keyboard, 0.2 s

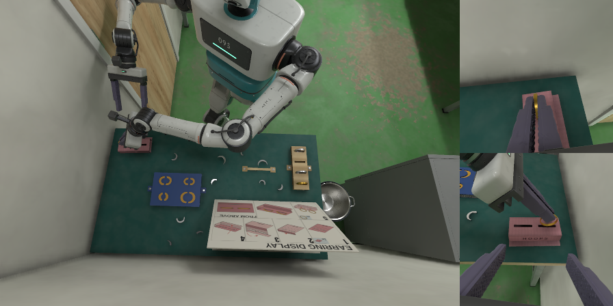R -388 776 423, -11 72 -69, -99 0 15, 96. L -425 818 301, -64 77 -1, -2 0 100, 6. Base. Camera 892, 2 96 29, 100 -2 0

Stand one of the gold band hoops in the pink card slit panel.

L> f4 x6
